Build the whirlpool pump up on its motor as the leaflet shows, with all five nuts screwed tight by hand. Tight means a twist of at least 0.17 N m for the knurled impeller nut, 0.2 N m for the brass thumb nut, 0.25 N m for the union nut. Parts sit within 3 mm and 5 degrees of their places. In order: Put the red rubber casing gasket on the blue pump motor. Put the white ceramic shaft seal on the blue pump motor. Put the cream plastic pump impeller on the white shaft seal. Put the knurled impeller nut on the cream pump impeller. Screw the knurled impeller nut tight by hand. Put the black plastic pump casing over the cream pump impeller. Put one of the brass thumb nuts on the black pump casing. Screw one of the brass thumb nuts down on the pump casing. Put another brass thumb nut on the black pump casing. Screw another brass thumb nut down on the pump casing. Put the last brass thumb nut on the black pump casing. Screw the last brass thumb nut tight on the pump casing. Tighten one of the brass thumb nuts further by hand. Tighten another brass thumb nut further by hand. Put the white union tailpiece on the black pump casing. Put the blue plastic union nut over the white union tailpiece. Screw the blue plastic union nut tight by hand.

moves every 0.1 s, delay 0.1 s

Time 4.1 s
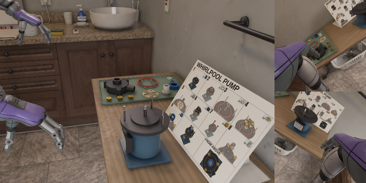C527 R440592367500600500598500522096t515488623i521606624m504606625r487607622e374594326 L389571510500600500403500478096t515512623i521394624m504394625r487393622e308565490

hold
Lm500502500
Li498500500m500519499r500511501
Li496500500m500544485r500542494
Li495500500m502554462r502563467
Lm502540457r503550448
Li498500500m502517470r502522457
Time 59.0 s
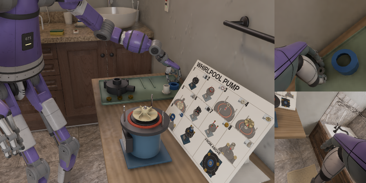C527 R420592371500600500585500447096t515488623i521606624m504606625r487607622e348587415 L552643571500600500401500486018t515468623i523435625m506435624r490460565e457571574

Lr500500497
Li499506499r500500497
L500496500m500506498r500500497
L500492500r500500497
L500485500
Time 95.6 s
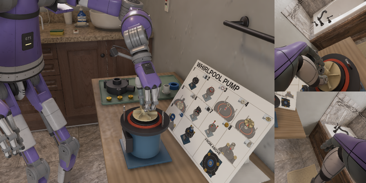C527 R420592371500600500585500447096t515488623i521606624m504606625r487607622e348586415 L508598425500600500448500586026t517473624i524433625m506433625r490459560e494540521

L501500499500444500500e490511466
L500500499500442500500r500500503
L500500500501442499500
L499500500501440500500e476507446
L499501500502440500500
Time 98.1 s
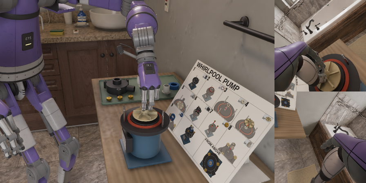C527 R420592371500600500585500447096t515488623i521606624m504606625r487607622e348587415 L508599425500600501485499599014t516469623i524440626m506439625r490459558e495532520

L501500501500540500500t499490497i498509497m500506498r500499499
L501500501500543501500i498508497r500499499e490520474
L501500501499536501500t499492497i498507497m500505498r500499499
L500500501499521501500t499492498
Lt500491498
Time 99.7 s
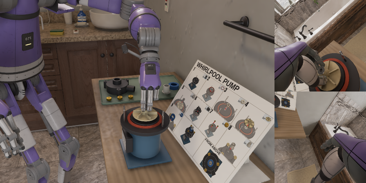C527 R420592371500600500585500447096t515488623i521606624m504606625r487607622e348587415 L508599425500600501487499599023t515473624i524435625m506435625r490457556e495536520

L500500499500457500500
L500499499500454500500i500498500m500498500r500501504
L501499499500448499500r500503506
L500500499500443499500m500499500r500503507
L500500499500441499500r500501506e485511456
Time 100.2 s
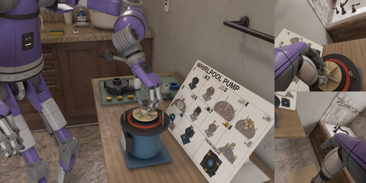C527 R420592371500600500585500447096t515488623i521606624m504606625r487607622e348587415 L508598425500600500419500559026t515473624i524433625m506433625r490459560e494538516

L500500500500440500500t500501500
L500499500501441500500
L499501500501441500500r500500501e470505446
L499501500502443500500t500499500
L498501500502449500500t500497500i500502500m500502500r500500501e468491451
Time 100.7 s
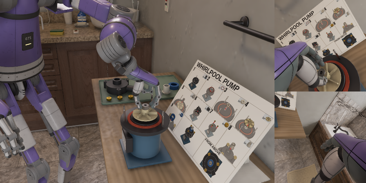C527 R420592371500600500585500447096t515488623i521606624m504606625r487607622e348586415 L509598425500600499408500460027t515475624i524433625m507433625r490460565e484543493

L496502501501468501500t500500501i500504500m500504500
Lt500501500e494491489
Li500504500m500504500
L500500500501506500500i500504501m500504501
L500501500501523500500t500494499i499501500m500501500e517498519
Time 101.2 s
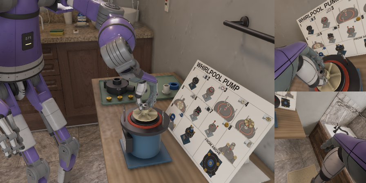C527 R420592371500600500585500447096t515488623i521606624m504606625r487607622e348586415 L508598425500600500429500429022t515475624i524438625m506438625r490460566e475539480

L501500500500540500500t502482496i499505498m499505497r500500498
L500500501500549501500t503471490i498511495m499511494r500500497
L500500501500551501500t503470488i498512495m499512494r500500497
L501500501500551500500i498513495m500513494r500500497
L501500501499552500500t500473489r500500497
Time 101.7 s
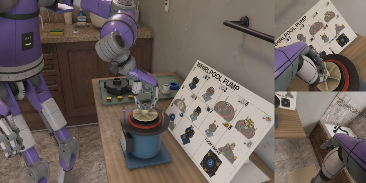C527 R419592371500600500585500447096t515488623i521606624m504606625r487607622e348586415 L508599424500600501400500495013t517468623i524440624m505440624r490460563e486538495

L502500501499552500500t500474490m500512495r500500497e517491543
L501500500500552501500t499475490i498511496m499511495r500500497
L501500500500551501500t499477492i498510497m499510496r500499497
L501500501500551501500t498480493i498509497r500499497e508489527
L501500501499546500500t499481493m500509496
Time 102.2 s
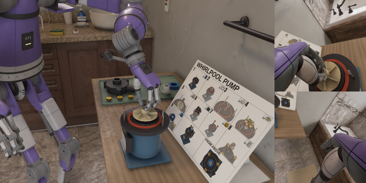C527 R420592371500600500585500447096t515488623i521606624m504606625r487607622e348586415 L508599425500600501435499576013t517468624i524440625m505439624r490459558e494534516

L501501501499541500500t498483494i498509497r500499499
L501500500499538500500t498485495i498508497m501508497r500499499
L502500500500537501500r500499499
L501500500500536501500r500499499
L501500500499533500500
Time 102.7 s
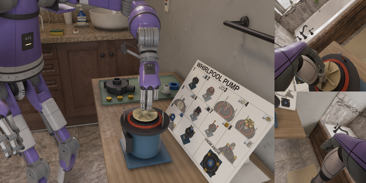C527 R420592371500600500585500447096t515488623i521606624m504606625r487607622e348587415 L508599425500600501500499600014t516468624i524439625m506439625r490458556e495532519

L501500500499528500500
L501500500500525500500t498483494i498509497
L500500500500524500500
L500500500500518500500
L500500500500510500500
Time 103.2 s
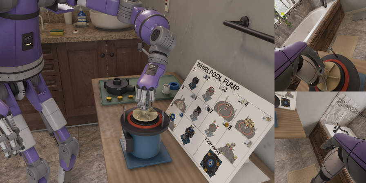C527 R420592371500600500585500447096t515488623i521606624m504606625r487607622e348587415 L508599425500600499545500589014t515468624i523439625m507439625r490457556e493538512

hold
hold
Lt499486496i499507498m500507497
L501500500501496500500t500495499i500502499m500502499
L501500500501482500500t500501500i500499500m500499500e505493515
L501500500500466500500t500501500i500498500m500499500
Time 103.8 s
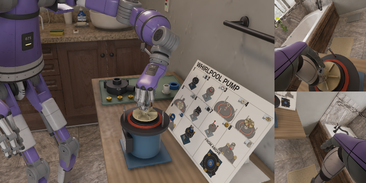C527 R420592371500600500585500447096t515488623i521606624m504606625r487607622e348587415 L508599425500600500548500588015t515469624i524439625m507438625r490457556e492538510

L501500500500460500500t500501500i499498500m500498500
L500500500499462500500t500502500i499498500m500498500
L499500500499464500500t500503500i500498500m500497500e504489511
L499500500500462501500i500498500m500498500e500507508
L500500500500459501500t500501500i500499500r500500501e496523503
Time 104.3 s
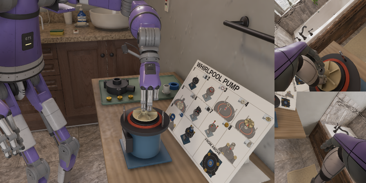C527 R420592371500600500585500447096t515488623i521606624m504606625r487607622e348586415 L508599425501600500488500599022t515472624i523435625m507435625r490457556e496531520

L501500500500456500500i500499500m500499500r500502505
L501499499500451499500t500501500i500499500r500503506
L501499499500449499500r500502507
L500501499500448499500i500499500r500501505
L500501500500456499500t500496500i500504500m500505500r500500504
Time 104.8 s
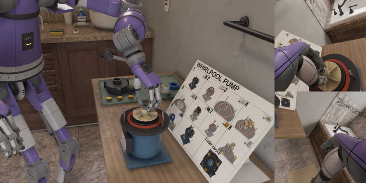C527 R420592371500600500585500447096t515488623i521606624m504606625r487607622e348587415 L508598425499600500422499562025t515473624i523433625m507433625r490460562e493540516

L500500500501476500500
L500500501501493500500t500496500i500504500m500505500
Lt500502500i500504500m500504500
L500501500501511500500t501493498i500502499m499503499e504495507
L500501500501532500500t502480493i499507497m499507496r500500497
